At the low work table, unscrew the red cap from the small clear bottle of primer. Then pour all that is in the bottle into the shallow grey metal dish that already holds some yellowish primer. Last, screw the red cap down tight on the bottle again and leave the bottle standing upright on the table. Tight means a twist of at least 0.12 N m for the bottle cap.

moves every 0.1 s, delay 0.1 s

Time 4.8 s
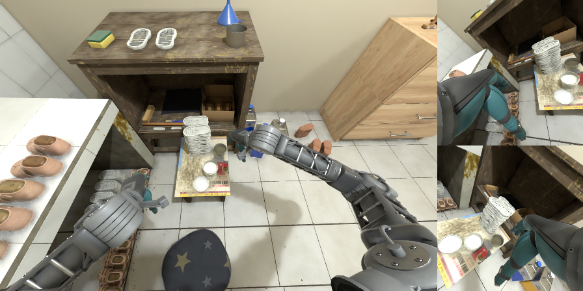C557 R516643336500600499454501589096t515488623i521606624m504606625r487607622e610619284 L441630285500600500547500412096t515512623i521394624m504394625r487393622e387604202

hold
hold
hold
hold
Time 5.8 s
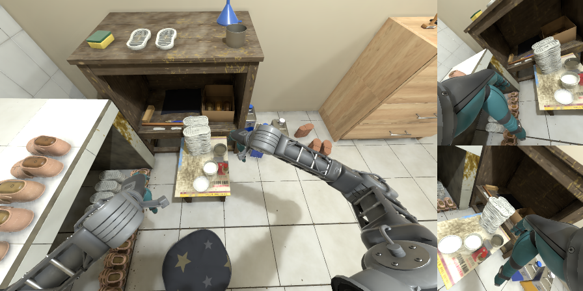C557 R516643336500600499454501589096t515488623i521606624m504606625r487607622e610619284 L441630285500600499547500412096t515512623i521394624m504394625r488394622e387604203

Lr502560452
Lr504536447
Lr502508469
Li501500500r500501490
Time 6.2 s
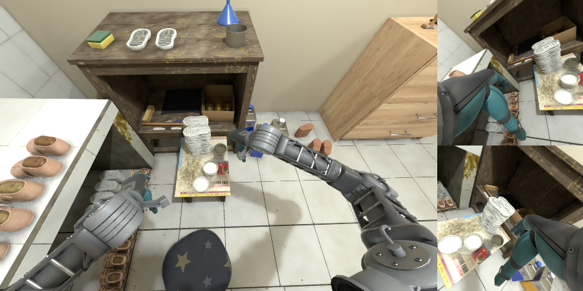C557 R516643336500600499454501589096t515488623i521606624m504606625r487607622e611619284 L441630285500600499547500412096t515512623i523394624m506394625r490460580e387604203

Lr500500496
R501502500501501501500t500509501i500491501m500491500r500491500 L500498500t500491501i500512501m500509500
R503508499502502504500t500512501i500488501m500488500r500488500 L502492499500502500500t500488501i500515501m500512500
R505516499503504508500t500512501i500486501m500488500r500488500 L504484499500504500500t500488501i500514500m500512500
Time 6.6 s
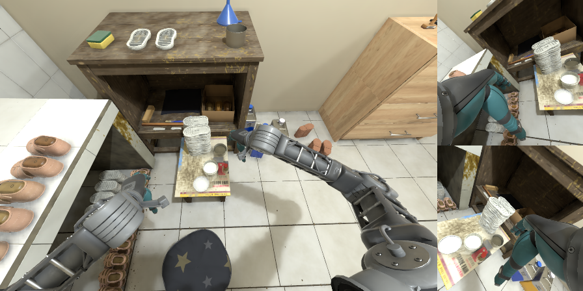C557 R516643336500600500454500589096t515490624i521604625m504605625r487605622e611619284 L440629285500600499547499412096t515511623i524397625m506395625r490460567e387604203

R508524499504506512500t500503500i500499500m500499500 L506477498500506500500t500488500i500511500m500512500
R509527498504508515500t500515501i500493501m500496500r500494500 L507470498500508500500t500487500i500512500m500512500
R509528498504509516500t500503500i500500499m500499500r500496500 L508462498500510500500t500487500i500513500m500512500
R508527499503509517500t501517500i500490500m500494500 L509458498500511500500t500488500i500512500m500512500
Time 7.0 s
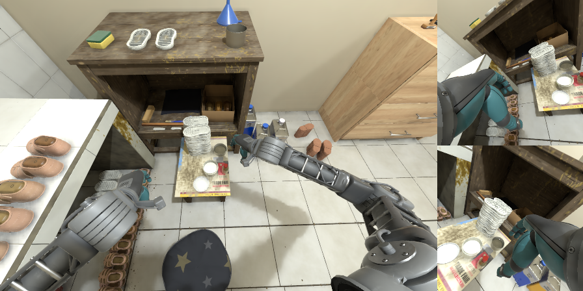C557 R518652336485599505462490592078t515501625i521593626m504596625r488593622e618620274 L442621284500600500540500408066t515494624i524415625m506412625r490460566e386601205

R507525499501509517500t500497499i500501499m500498500 L510459498500511500500t500489500i500505500m500512500
R506523499500509517500t500507500i500495500m500496500 L510466498500511500500i500504500m500505500
R506521500499509516500t499492500i500502500m500498500 L509479498500511500500t500498500m500505500
R506521499499509516500i500501500 L508495498500510500500t500502500i500501500m501500500
